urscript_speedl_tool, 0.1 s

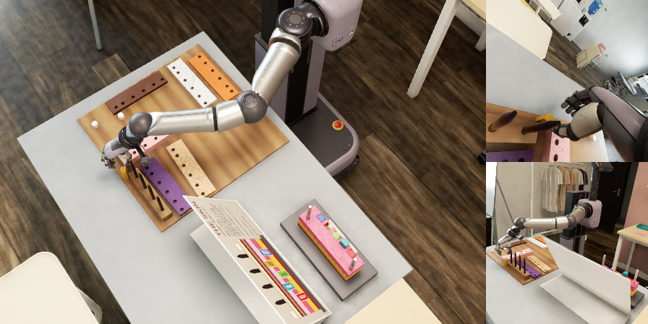R -393 1481 734, 0 100 0, -99 0 -14, 30, tips 12 18 105, 18 60 105, 3 61 105, -10 61 102. Base. Camera 1576, -2 90 45, 100 2 0

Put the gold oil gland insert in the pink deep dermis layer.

speedl(in_tool([-0.004, 0.000, 0.016, 0.00, 0.16, 0.04]), a=5)
rq_move(161)
set_thumb([0.000, 0.000, 0.000])
set_index([0.000, 0.000, 0.000])
set_middle([0.000, 0.000, 0.000])
set_ring([0.000, 0.000, 0.000])
set_base([0.000, 0.000, 0.00])
